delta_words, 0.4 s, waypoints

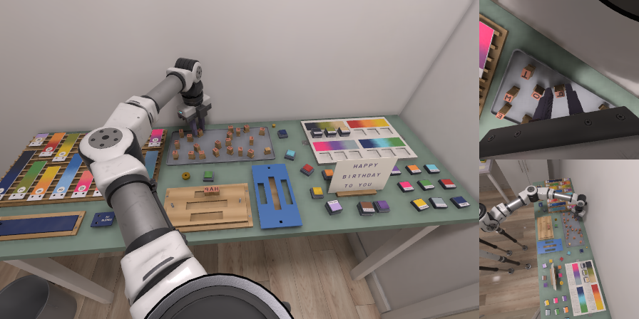R -152 537 635, 0 100 1, 65 0 76, 25. Base. Head -13 48. Camera 571, 0 74 67, 100 0 0

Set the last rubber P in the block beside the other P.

R down 3 close 16 B500500500
